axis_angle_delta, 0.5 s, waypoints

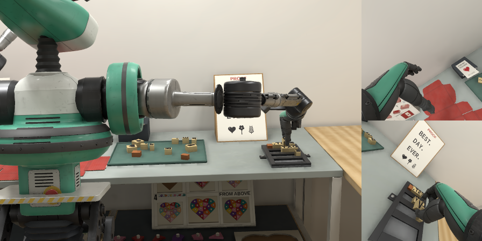R 388 -700 70, 22 -5 -97, 97 0 22, 11, tips 15 29 124, 16 65 125, 6 45 62, -10 42 56, -22 41 51. L 587 50 401, 0 0 -100, -100 0 0, 96, tips 15 12 123, 21 -106 124, 4 -106 125, -13 -107 122, -28 -104 102. Base. Camera -1196 -367 551, 97 2 -25, 1 -100 -4

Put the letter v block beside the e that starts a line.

right position: -0.4 -1.8 -1.0; rotation: -0.88 -0.42 -0.22 1.0; gripper: 0.0; thumb: 0.1 1.2 -0.3; index: 0.2 -1.2 -0.3; middle: 0.0 0.0 0.0; ring: 0.0 0.0 0.0; little: 0.1 0.0 0.0
left position: 0.0 0.0 0.0
